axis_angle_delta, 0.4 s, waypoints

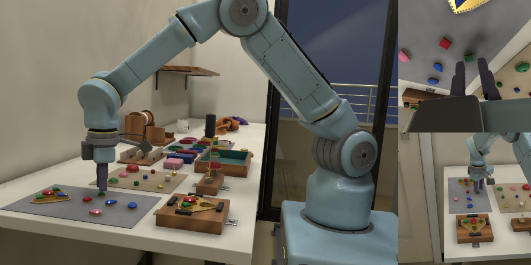R 582 188 30, 0 0 -100, 61 -79 0, 20. Camera 248 827 253, 19 -97 -14, -98 -20 5

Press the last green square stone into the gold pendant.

position: 0.0 0.0 -1.2; rotation: 0.48 -0.70 -0.52 0.1
